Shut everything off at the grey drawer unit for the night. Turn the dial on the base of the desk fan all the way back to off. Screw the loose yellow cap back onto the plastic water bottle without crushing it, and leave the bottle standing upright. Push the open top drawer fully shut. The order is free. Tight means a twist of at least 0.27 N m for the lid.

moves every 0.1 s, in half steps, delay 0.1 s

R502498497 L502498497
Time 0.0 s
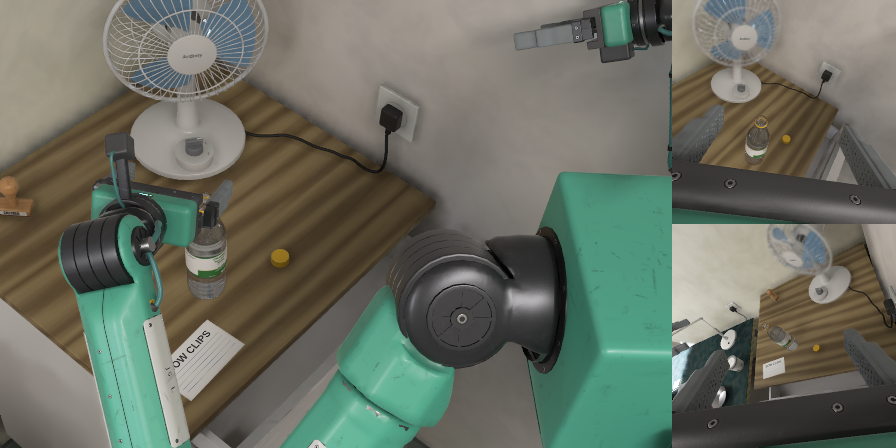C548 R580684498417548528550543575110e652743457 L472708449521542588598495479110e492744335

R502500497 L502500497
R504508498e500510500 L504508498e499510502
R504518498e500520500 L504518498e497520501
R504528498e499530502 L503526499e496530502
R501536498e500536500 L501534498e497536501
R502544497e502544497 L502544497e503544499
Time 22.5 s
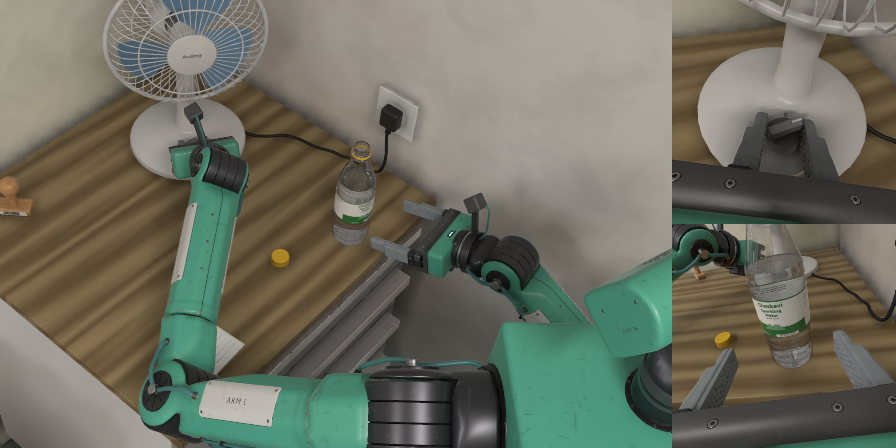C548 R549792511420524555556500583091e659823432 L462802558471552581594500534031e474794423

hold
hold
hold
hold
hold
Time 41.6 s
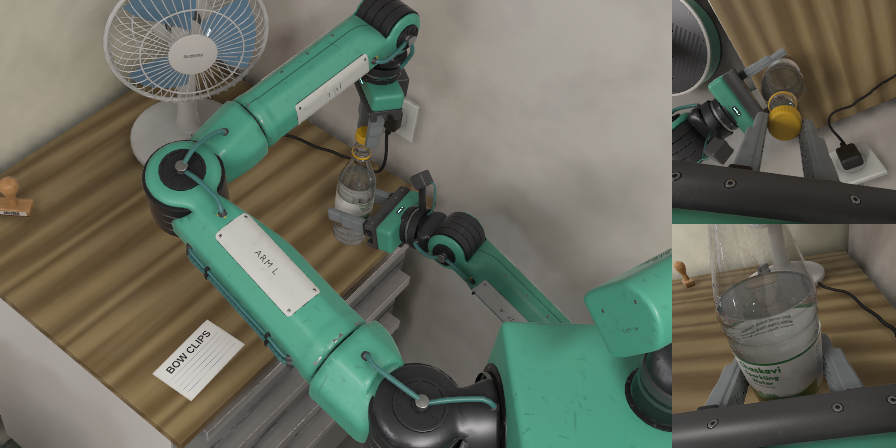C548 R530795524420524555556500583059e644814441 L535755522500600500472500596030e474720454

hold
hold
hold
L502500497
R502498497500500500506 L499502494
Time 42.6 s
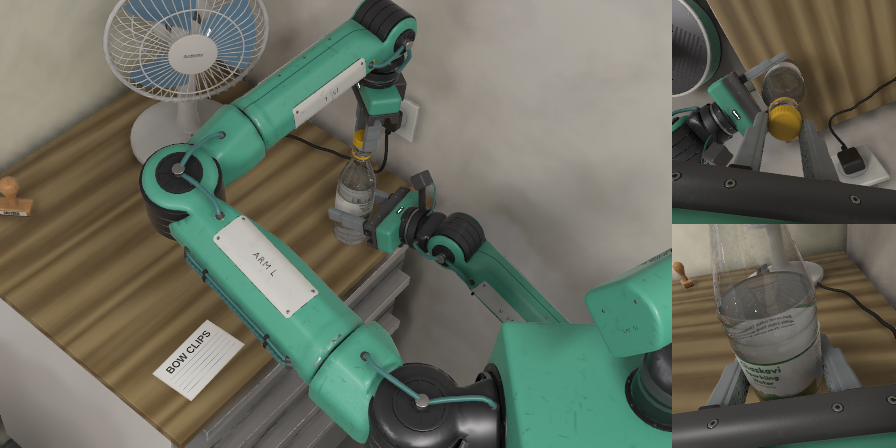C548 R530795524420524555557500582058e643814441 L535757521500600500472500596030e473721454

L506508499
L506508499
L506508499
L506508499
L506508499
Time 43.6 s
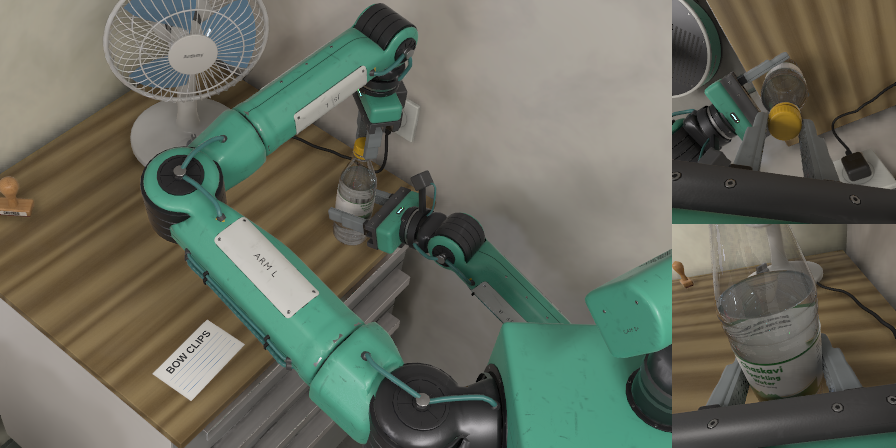C548 R530796524420524555557500582058e643814441 L535761521500600500472500596030e474722454

hold
hold
L503498499502506501500
L503500499502522501500
L501502498501542498500
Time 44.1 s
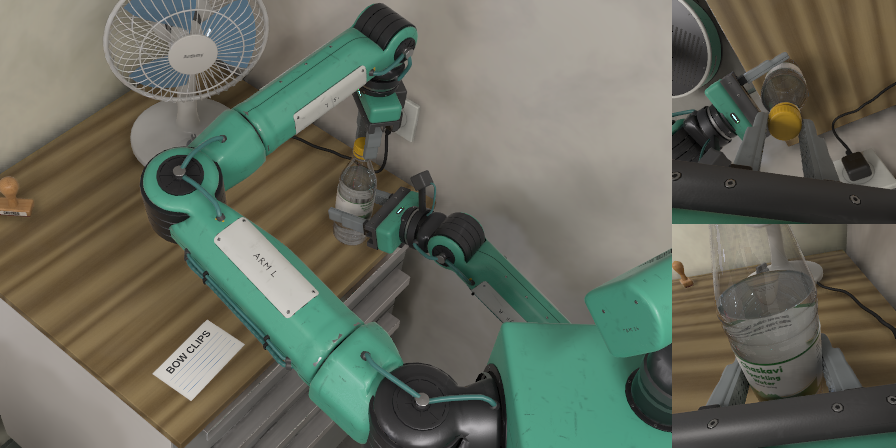C548 R530796524420524555557500582058e643814441 L535761521500600499474500596030e474722454

L501502498501562498500
L501502498502576501500
L501502498502588501500
L502502497500592500500
L499502497501594498500
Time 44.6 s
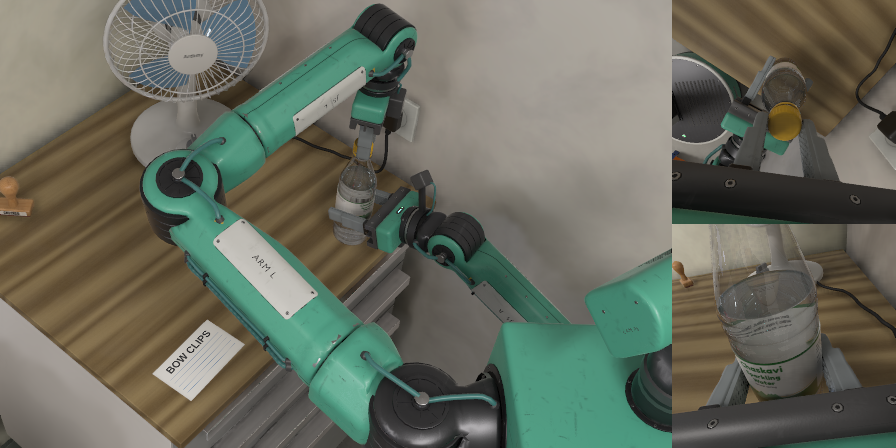C548 R530796524420524555557500582058e643814441 L535761521500600499523501597030e473724454

L501502498503596499500
L501502498502596501500
L501502498502594501500
L500502500501594498500
L500502500501596498500
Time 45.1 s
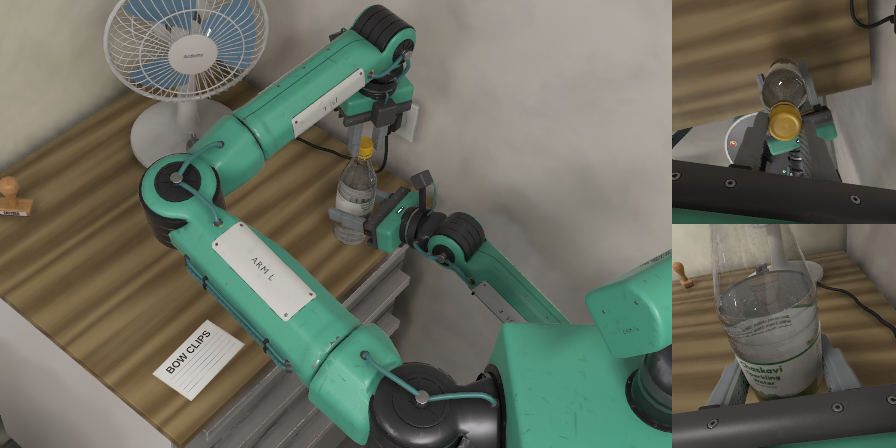C548 R530796524420524555557501582058e643814441 L535761520500600499593501537030e473726454

L502502501501596498500
L503502499501594498500
L503502499501594498500
L503502499501596498500
L504500500501596498500
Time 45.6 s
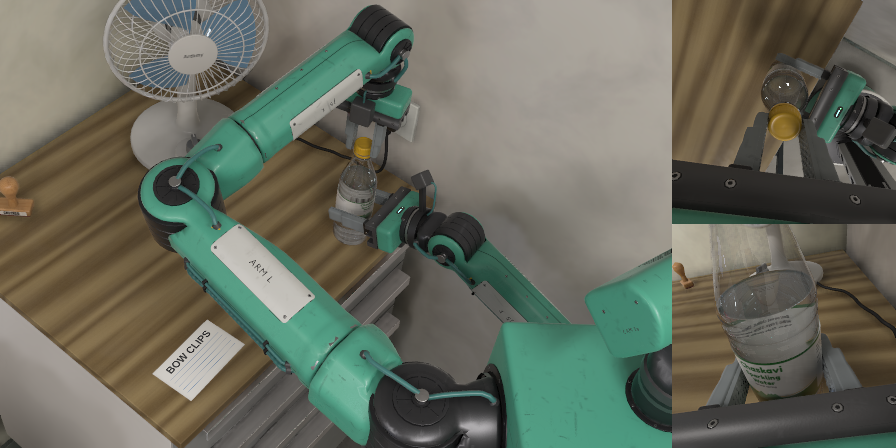C548 R530796524420524555557501582058e643814441 L534761520500600499592500461030e473727454

L504502500500596500500
L504502500500596500500
L504502500501596498500
L503502502499594497500
L503502502498594499500
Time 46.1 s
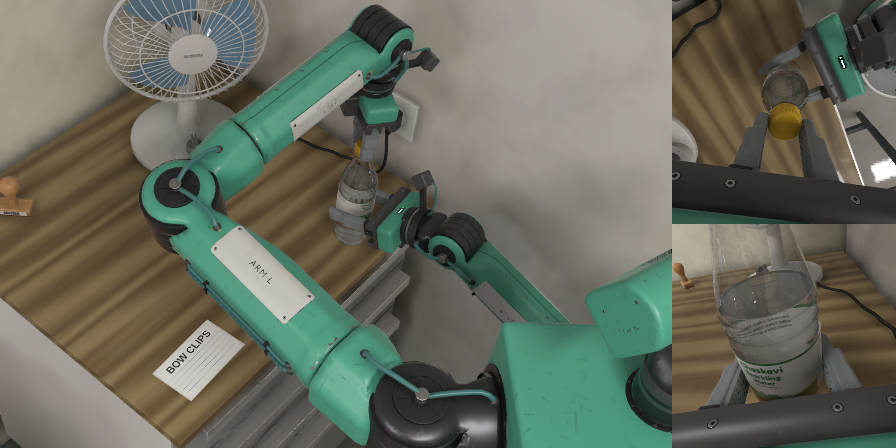C548 R530795524420524555557501582058e643815441 L534761520500600500520500402030e473729454

L504502500500596500500
L506502499500596500500
L503502499500594500500
L503502499500590500500
R501498498 L503502499500578500500
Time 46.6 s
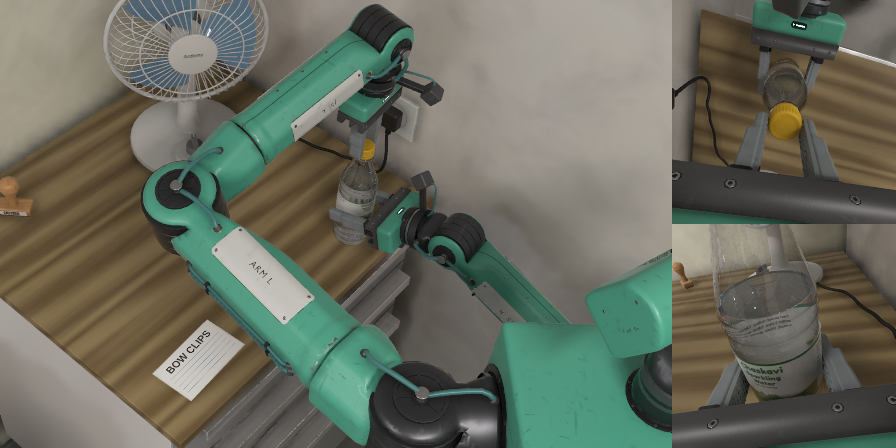C548 R530796524420524555557500582058e643815441 L534761521500600500438500421030e474730455

L506502499500566500500
L506502499500554500500
L504502498500546500500
L504502498500538500500
L504502498500532500500
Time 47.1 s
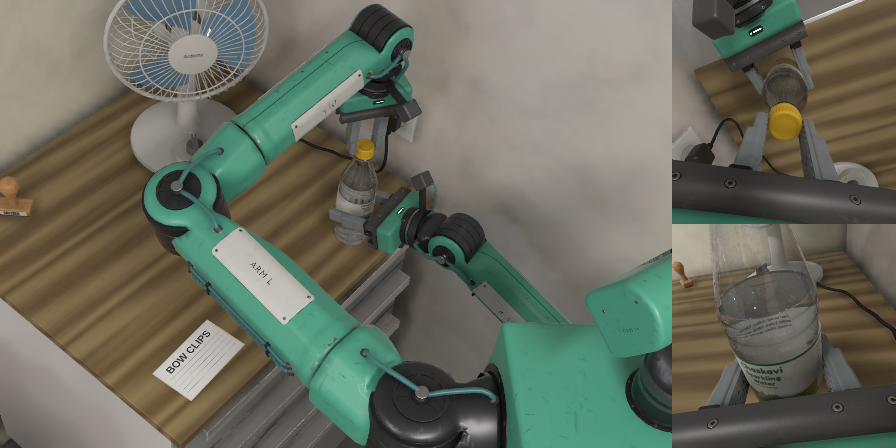C548 R530796524420524555557500582058e643815441 L534761521500600500405500468030e474730455

L504502498500526500500
L502504497500524500500
hold
hold
L501498498500500500500
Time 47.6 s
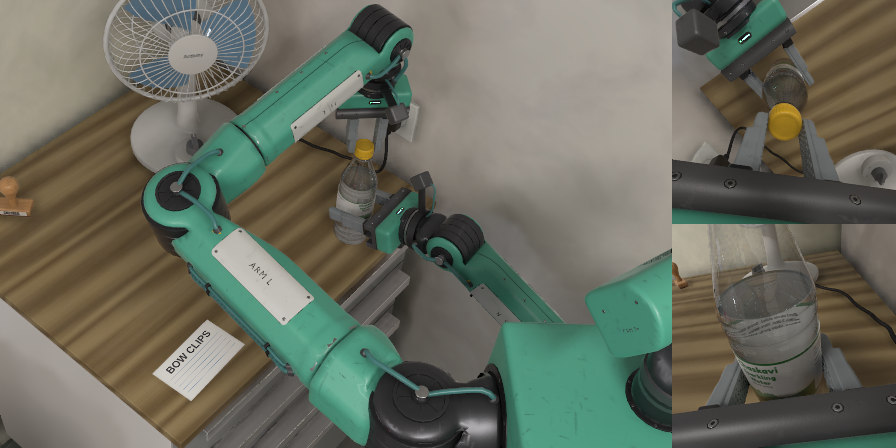C548 R530796525422524557559500581058e642815439 L534761521501600500401501484030e474731455

hold
hold
hold
L504498498502504501529
hold
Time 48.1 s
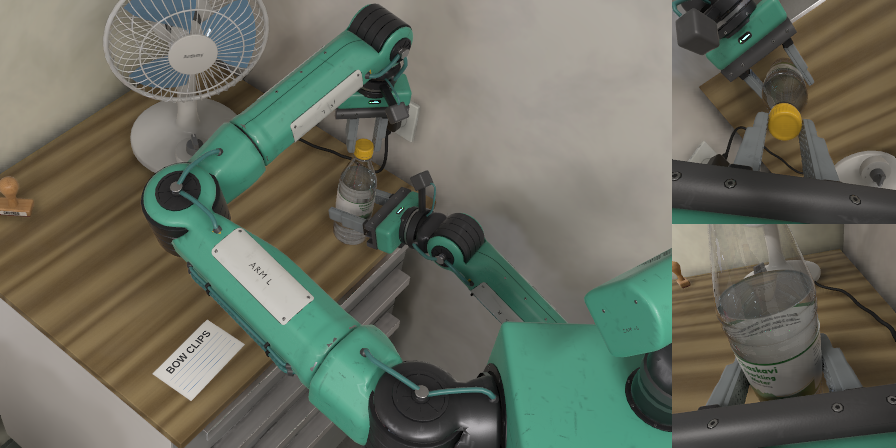C548 R530796524421525556558500581058e642815440 L534761521501600500401501483030e474731455

hold
hold
R501496498502500501533
L502488497499504502500e502490501
L502476497499506502500e501468498
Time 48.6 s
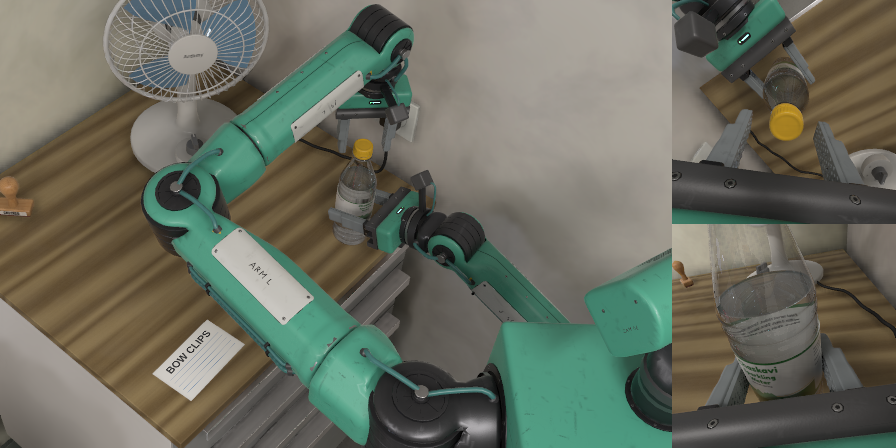C548 R530796524420524555557500582059e643814441 L534762522500600500401500485059e474731455

L505454484e496448491
L503432469e494436484
L505430448e485436471
L505448432e480458468
R510498492 L505470439
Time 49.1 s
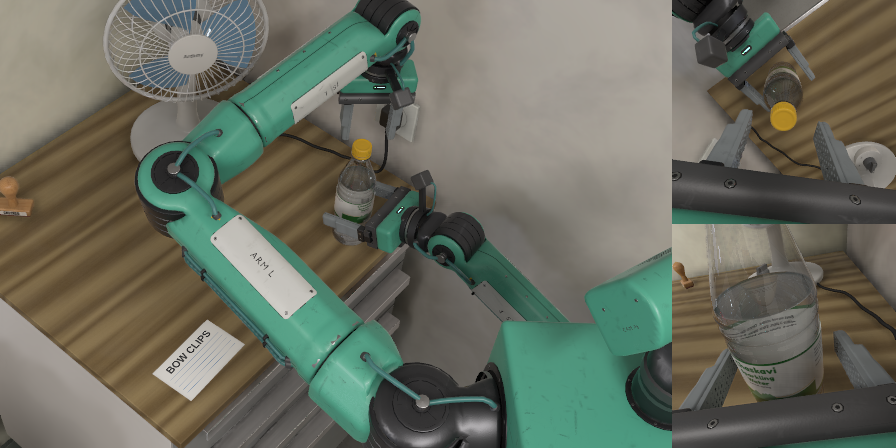C548 R530795524420524555557500582091e643814441 L535751517500600500401500487059e472717451

R520494487 L504482460
R541492474 L506490480
R560486458
R573480445 L503498495
R579470443
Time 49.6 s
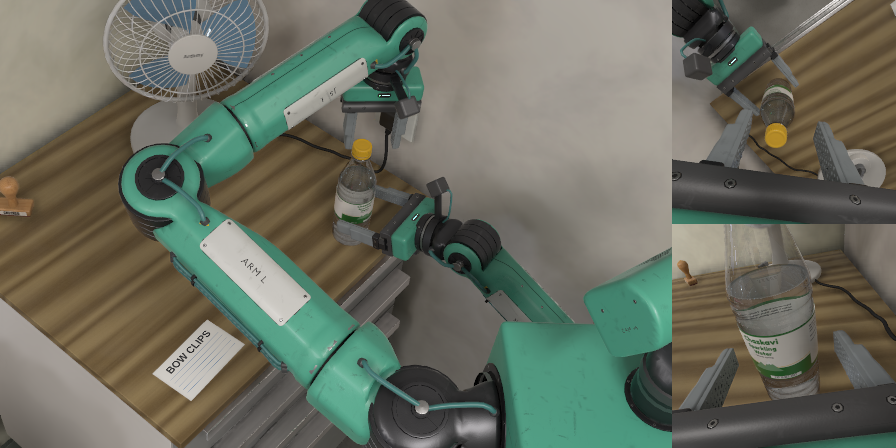C548 R536794520420524555557500582091e650819437 L535745507500600500401500487059e469715447

R572466451
R562466459
R545472470
R529480481
R514488490
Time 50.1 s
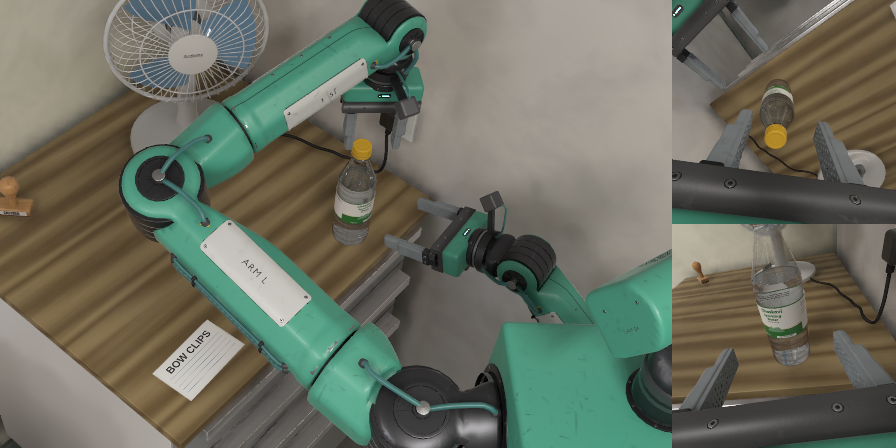C548 R555787507420524555557500582091e662824431 L535745506500600500401500487059e469715447

hold
R504498498
hold
hold
hold
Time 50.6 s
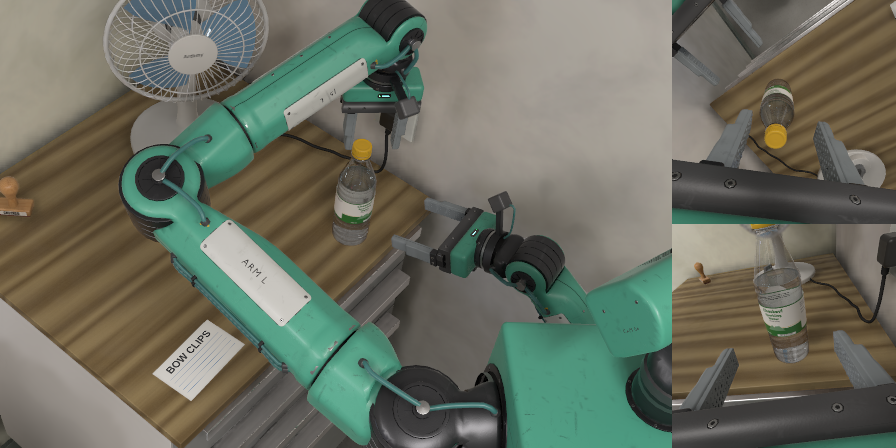C548 R556785506420524555557500582091e663824430 L535745506500600500401500487059e469715447

hold
hold
hold
hold
hold
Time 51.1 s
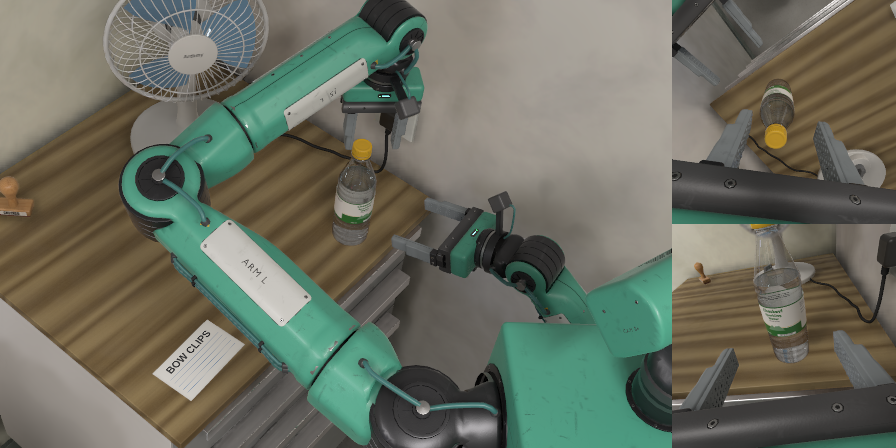C548 R556785506420524555557500582091e663824430 L535745506500600500401500487059e469715447

hold
hold
hold
hold
hold
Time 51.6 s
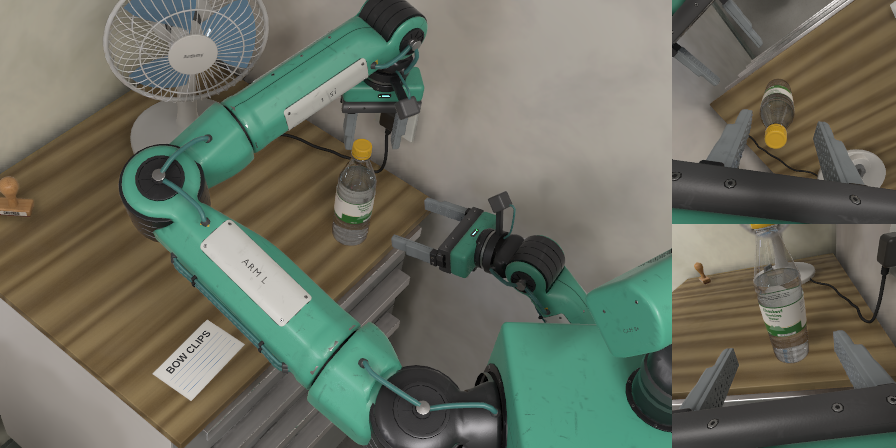C548 R556785506420524555557500582091e663824430 L535745506500600500401500487059e469715447

done
